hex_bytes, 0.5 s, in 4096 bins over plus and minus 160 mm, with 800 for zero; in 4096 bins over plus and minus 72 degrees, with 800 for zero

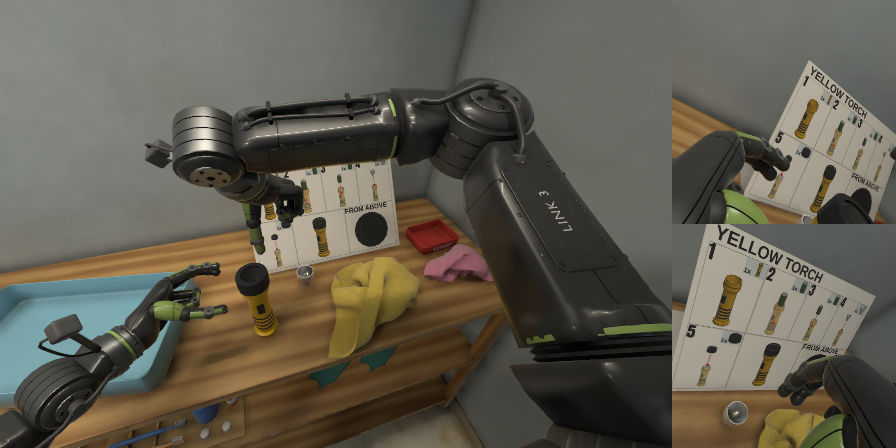R -112 303 367, 0 100 0, 32 0 95, 76, tips 15 1 124, 24 92 126, 7 92 125, -10 40 66, -22 39 60. L -223 399 312, 88 21 44, 43 6 -90, 80, tips 15 1 125, 24 -94 126, 6 -94 125, -10 -40 66, -21 -39 59. Base. Head -22 38. Camera 553, 0 62 79, 100 0 0

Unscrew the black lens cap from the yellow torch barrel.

9545B98658017F893934B8008008008008008008008008008008008008008008006359708869A392277C29C800800800800800800800800800800800800800800800800800800800800
